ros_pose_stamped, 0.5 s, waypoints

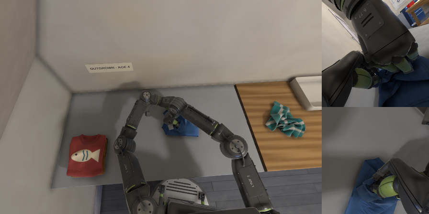R 471 143 63, -8 -52 -85, 13 84 -53, 1, tips 13 36 125, 21 52 126, 4 52 126, -13 47 122, -27 49 109. L 568 142 64, 1 -55 -84, -1 84 -55, 0, tips 15 -38 125, 22 -55 127, 2 -52 126, -13 -48 122, -28 -49 109. Base. Camera 138 180 920, 46 7 -89, 16 -99 0
right_pose: {position: {x: 0.4707, y: 0.1432, z: 0.0626}, orientation: {x: -0.074, y: -0.959, z: 0.274, w: 0.022}}
right_gripper: {position: 0.0012}
right_thumb: {thumb_x: 0.0128, thumb_y: 0.0358, thumb_z: 0.1247}
right_index: {index_x: 0.0209, index_y: 0.0517, index_z: 0.1260}
right_middle: {middle_x: 0.0041, middle_y: 0.0524, middle_z: 0.1261}
right_ring: {ring_x: -0.0130, ring_y: 0.0467, ring_z: 0.1216}
right_little: {little_x: -0.0272, little_y: 0.0486, little_z: 0.1093}
left_pose: {position: {x: 0.5679, y: 0.1422, z: 0.0637}, orientation: {x: -0.006, y: 0.958, z: -0.287, w: 0.005}}
left_gripper: {position: 0.0001}
left_thumb: {thumb_x: 0.0148, thumb_y: -0.0385, thumb_z: 0.1252}
left_index: {index_x: 0.0218, index_y: -0.0547, index_z: 0.1269}
left_middle: {middle_x: 0.0024, middle_y: -0.0525, middle_z: 0.1260}
left_ring: {ring_x: -0.0126, ring_y: -0.0476, ring_z: 0.1221}
left_little: {little_x: -0.0279, little_y: -0.0490, little_z: 0.1090}
base: {forward: 0.0000, left: 0.0000, turn_left: 0.000}

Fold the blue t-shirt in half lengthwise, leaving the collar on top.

right_pose: {position: {x: 0.4698, y: 0.1559, z: 0.0605}, orientation: {x: -0.075, y: -0.956, z: 0.284, w: 0.021}}
right_gripper: {position: 0.0000}
right_thumb: {thumb_x: 0.0197, thumb_y: 0.0728, thumb_z: 0.1067}
right_index: {index_x: 0.0191, index_y: 0.0309, index_z: 0.1161}
right_middle: {middle_x: 0.0049, middle_y: 0.0411, middle_z: 0.1202}
right_ring: {ring_x: -0.0130, ring_y: 0.0466, ring_z: 0.1216}
right_little: {little_x: -0.0271, little_y: 0.0485, little_z: 0.1093}
left_pose: {position: {x: 0.5670, y: 0.1582, z: 0.0614}, orientation: {x: -0.006, y: 0.955, z: -0.297, w: 0.005}}
left_gripper: {position: 0.0000}
left_thumb: {thumb_x: 0.0200, thumb_y: -0.0758, thumb_z: 0.1058}
left_index: {index_x: 0.0187, index_y: -0.0298, index_z: 0.1157}
left_middle: {middle_x: 0.0045, middle_y: -0.0413, middle_z: 0.1199}
left_ring: {ring_x: -0.0124, ring_y: -0.0470, ring_z: 0.1219}
left_little: {little_x: -0.0278, little_y: -0.0490, little_z: 0.1090}
base: {forward: 0.0000, left: -0.0001, turn_left: 0.000}
